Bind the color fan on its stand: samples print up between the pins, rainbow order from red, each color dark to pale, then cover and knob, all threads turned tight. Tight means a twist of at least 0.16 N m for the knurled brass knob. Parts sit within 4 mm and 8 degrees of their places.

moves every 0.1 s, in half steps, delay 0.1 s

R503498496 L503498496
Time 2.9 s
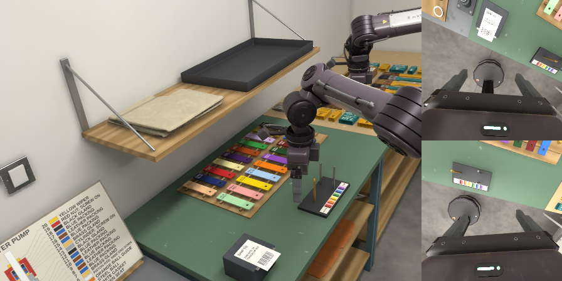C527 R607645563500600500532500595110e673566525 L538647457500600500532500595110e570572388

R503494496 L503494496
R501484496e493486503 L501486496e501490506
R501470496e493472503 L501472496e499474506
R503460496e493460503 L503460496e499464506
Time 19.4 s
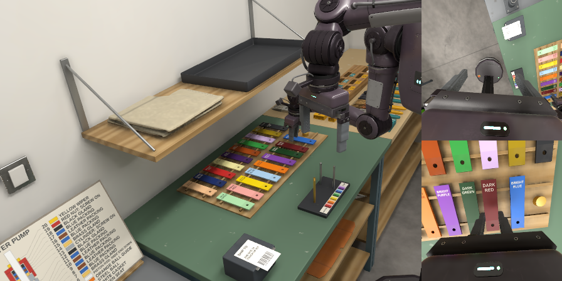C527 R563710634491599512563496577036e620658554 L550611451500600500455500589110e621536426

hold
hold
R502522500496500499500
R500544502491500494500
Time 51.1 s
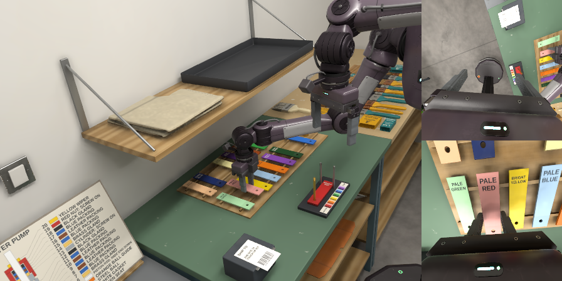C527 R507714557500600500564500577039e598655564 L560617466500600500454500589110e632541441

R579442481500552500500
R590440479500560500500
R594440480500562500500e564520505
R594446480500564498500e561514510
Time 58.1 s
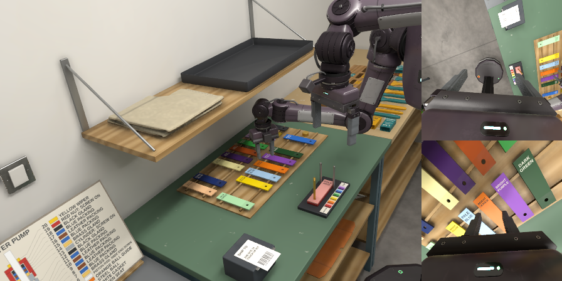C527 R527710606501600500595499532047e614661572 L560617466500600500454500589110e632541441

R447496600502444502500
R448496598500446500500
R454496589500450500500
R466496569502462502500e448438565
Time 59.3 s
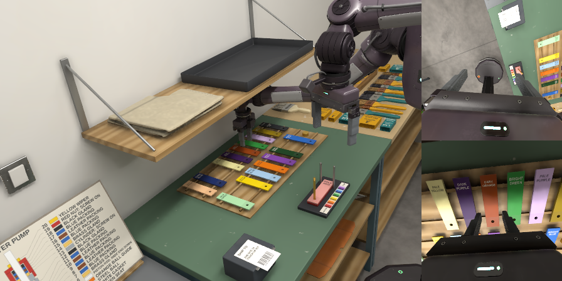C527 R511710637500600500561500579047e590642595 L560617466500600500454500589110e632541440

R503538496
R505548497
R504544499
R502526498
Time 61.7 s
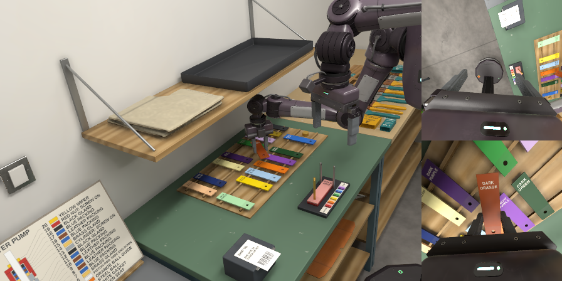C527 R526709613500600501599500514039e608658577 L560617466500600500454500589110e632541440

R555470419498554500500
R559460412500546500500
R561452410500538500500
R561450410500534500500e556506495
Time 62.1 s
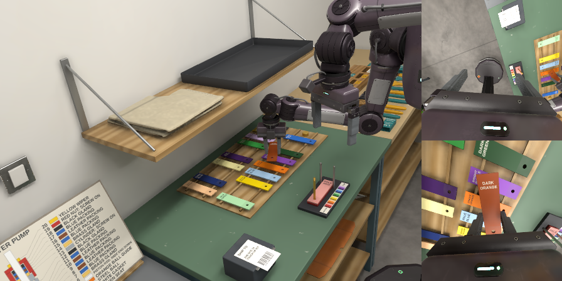C527 R538702595499600500597501475039e622663571 L560617466500600500454500589110e632541441

R561454410498532498500
R561460408498528498500
R562470406500524500500
R564484405500518500500
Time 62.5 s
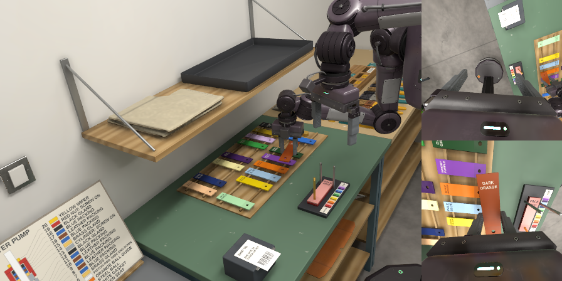C527 R551692574500600500588500453039e636664571 L560617466500600500454500589110e632541441

R567492403500514500500
R567498403500514500500
R559500412500512498500
R550500424500510498500
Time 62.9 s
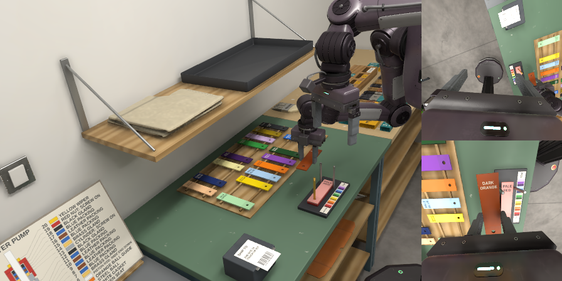C527 R565691553499600500582501442039e647662578 L561617466500600500454500589110e632541441

R535508448500506500500e506498509
R520516473e509498498
R509514487e503500496
Re496500497
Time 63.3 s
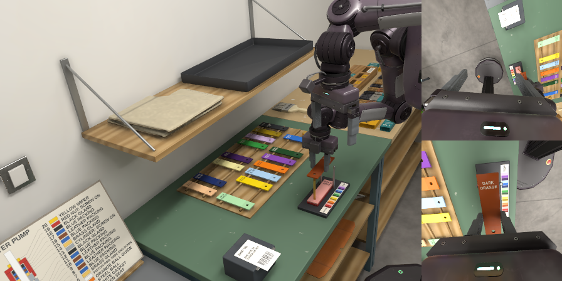C527 R571693543500600500579500439039e649660582 L560617466500600500454500589110e632542441

R502500500500500500500
hold
hold
R502500500
R500502500
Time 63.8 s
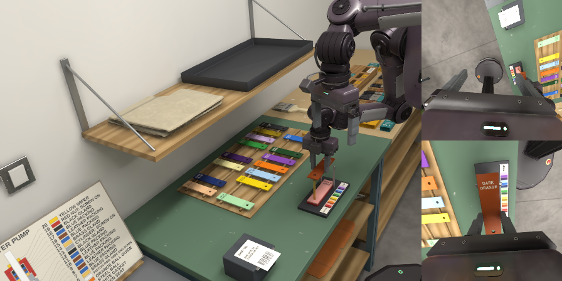C527 R571693543500600500579500439039e650660581 L560617466500600500454500589110e632541441

R502506500
R502508500
R502510500
R502510500
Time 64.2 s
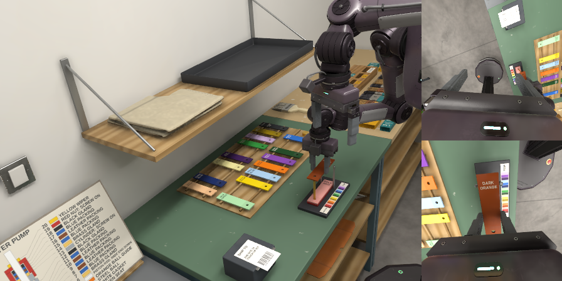C527 R571695543500600500579500439039e650660581 L560617466500600500454500589110e632541441

R504510499
R504510499
R502510498
R502508500
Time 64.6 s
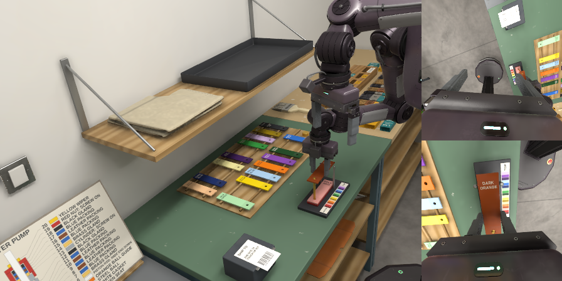C527 R571697543500600500579500439039e651660581 L560617466500600500454500589110e632541441

R502508500
hold
hold
R502502498
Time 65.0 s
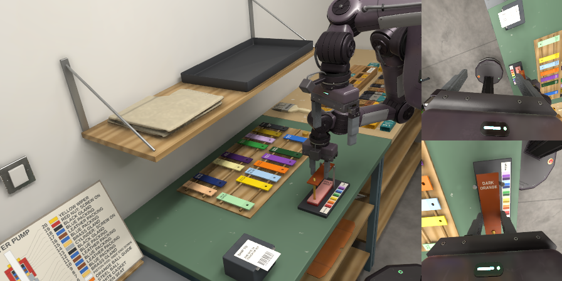C527 R571699543500600500579500439039e651660581 L560617466500600500454500589110e632541441

R502520498
R502542498
R504560499
R502568498
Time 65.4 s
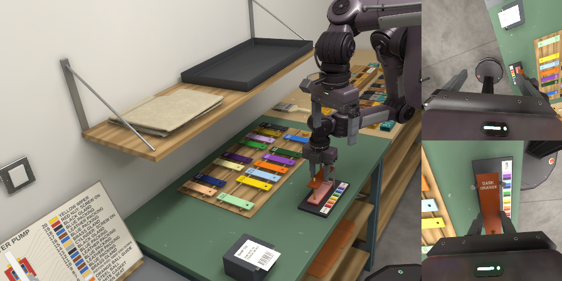C527 R571704543500600500579500439039e652660580 L560617466500600500454500589110e632541441

R502558500
R502540500
R502520500
hold
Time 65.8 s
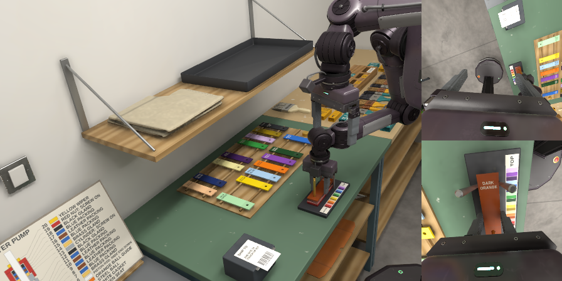C527 R571717543500600500579500439039e655660576 L560617466500600500454500589110e632541441

hold
R502498498500500500510
R502498498500500500508
hold
hold
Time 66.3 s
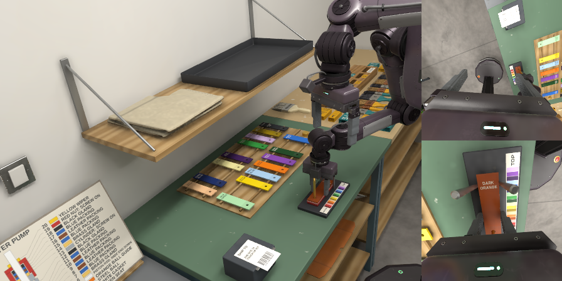C527 R571718543500600500579500439043e655660576 L560617466500600500454500589110e632541441

R502496500
R502478502
R497460505
R480466516
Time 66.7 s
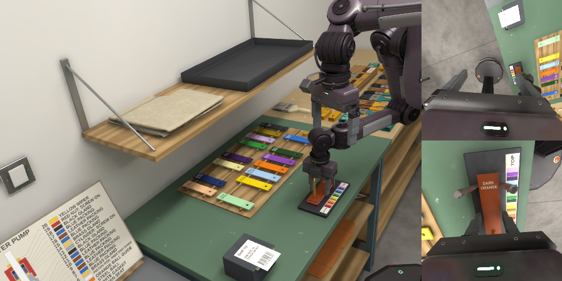C527 R571716543500600500579500439047e654660577 L560617466500600500454500589110e632541441

R459480532
R441486549500494500500
R430488561500484500500
R440492565500468500500
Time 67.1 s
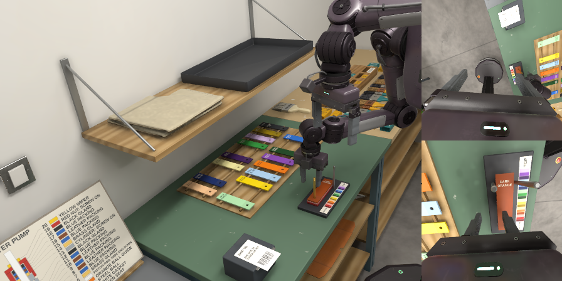C527 R562711550500600500580500440047e649662573 L561617466500600500454500589110e632541441

R457494563500454500500
R470496559500444502500
R474496556502438502500
R474498556502436502500
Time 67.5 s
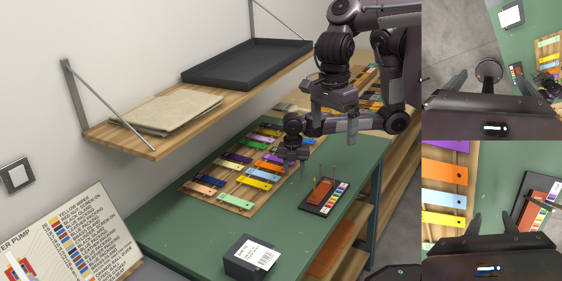C527 R551710564500600499595499469047e641663567 L560617466500600500454500589110e632541441

R474498556500438500500
R475498554500438500500
R474498556502438500500
R474498556502438500500
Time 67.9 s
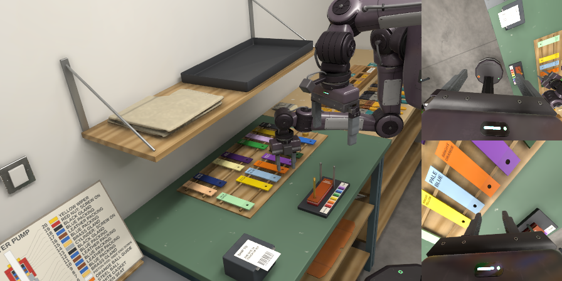C527 R545710577500600499599500517047e634664564 L560617466500600500454500589110e632541441

R474496556500438502500
R476496556500438502500
R477498553500440500500
R481498543502452500500
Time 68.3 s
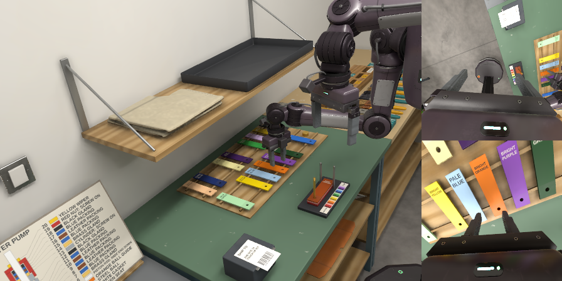C527 R539710589500600499580500560047e625663564 L560617466500600500454500589110e632541441

R488498530502468500500
R495496515500482500500
hold
hold
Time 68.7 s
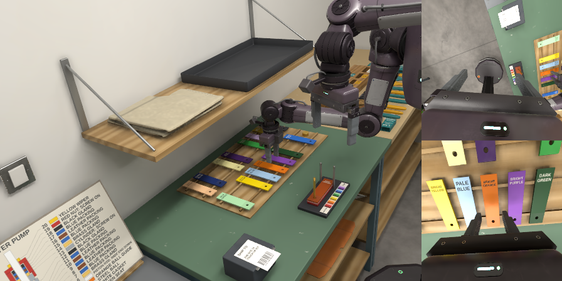C527 R535710597500600500561500579047e620663566 L560617466500600500454500589110e632541441

hold
R504522499
R504546499
R504550501
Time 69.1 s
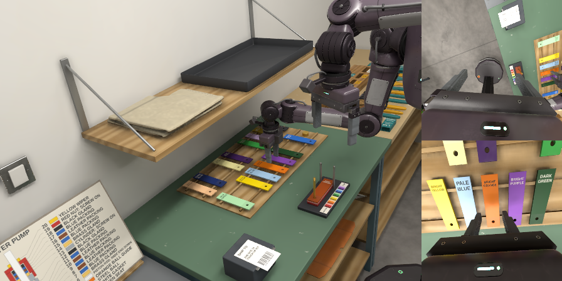C527 R536712596500600500561500580047e620663567 L561617466500600500454500589110e632541441

R502542500
R502524498
hold
hold
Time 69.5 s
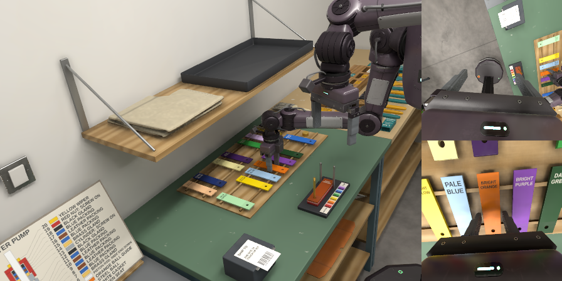C527 R536721597500600500561500579047e621663569 L560617466500600500454500589110e632541441

hold
hold
R502498500500500500460
R502498500500500500460
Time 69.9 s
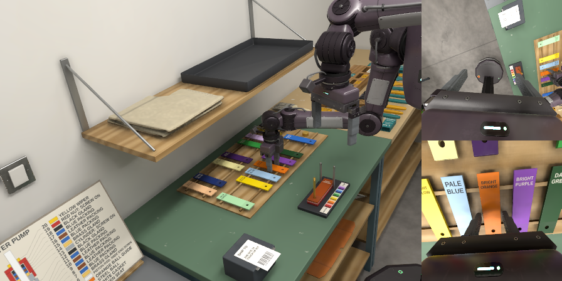C527 R536721597500600500561500579047e621663569 L560617466500600500454500589110e632541441

R502498498502500500460
hold
hold
R504498501500502502460
